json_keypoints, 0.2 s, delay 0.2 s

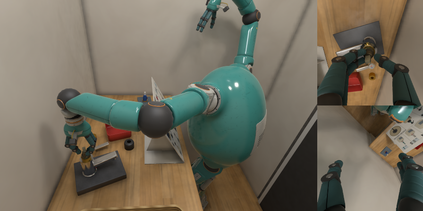R 249 -187 535, 20 0 -98, 0 100 0, 126, tips 0 -75 146, 12 74 147, -12 74 147. L 286 628 161, 0 0 -100, 68 73 0, 18, tips 0 18 145, 12 -17 147, -12 -17 147. Base. Camera -230 832 703, 51 -66 -55, -77 -64 5
{"right": {"points": [225.1, -186.9, 653.0, 249.0, -259.8, 535.3, 249.2, -113.7, 535.5], "thumb": [0.0, -74.9, 145.6], "index": [11.5, 73.6, 146.7], "middle": [-11.5, 73.6, 146.7]}, "left": {"points": [285.6, 628.3, 281.2, 298.7, 642.2, 161.2, 273.2, 614.6, 161.1], "thumb": [0.0, 17.6, 145.4], "index": [11.5, -17.3, 146.8], "middle": [-11.5, -17.1, 146.7]}, "base": [0.0, 0.0, 0.000]}

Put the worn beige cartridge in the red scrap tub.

{"right": {"points": [225.0, -187.0, 653.3, 248.9, -259.9, 535.7, 249.0, -113.8, 535.9]}, "left": {"points": [285.4, 628.1, 277.2, 292.7, 635.8, 157.2, 279.2, 621.1, 157.1], "thumb": [0.0, 12.7, 145.5], "index": [11.5, -15.4, 146.0], "middle": [-11.5, -15.1, 146.0]}, "base": [-0.1, 0.0, 0.000]}
